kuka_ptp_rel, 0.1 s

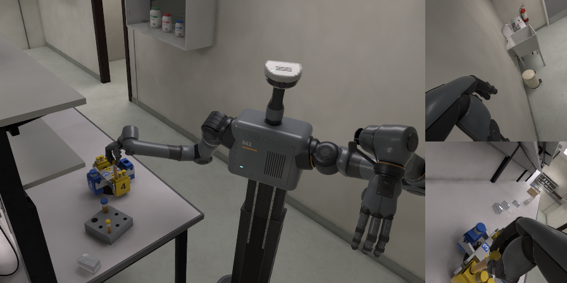R joints -28 18 57 109 6 -81 48, 94 -733 232, -1 -3 -100, -16 -99 3, 12, tips 17 33 123, 25 62 124, 6 61 125, -14 43 56. L joints 53 93 -8 114 93 -96 39, 504 336 657, 0 0 -100, -100 0 0, 96, tips 17 13 122, 29 -106 123, 6 -107 125, -18 -107 121. Torso joints 916. Base. Camera 1189 210 1238, -79 -31 -53, -40 91 6

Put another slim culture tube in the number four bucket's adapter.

R: PTP_REL {A1 -0.42, A2 -0.31, A3 -1.05, A4 -1.18, A5 -0.34, A6 1.75, A7 0.92}
R: GRIP(0.0)
L: PTP_REL {A1 0.42, A2 -0.15, A3 -0.20, A4 -0.11, A5 -0.05, A6 -0.24, A7 0.01}
SET_torso({t1 -1.0})
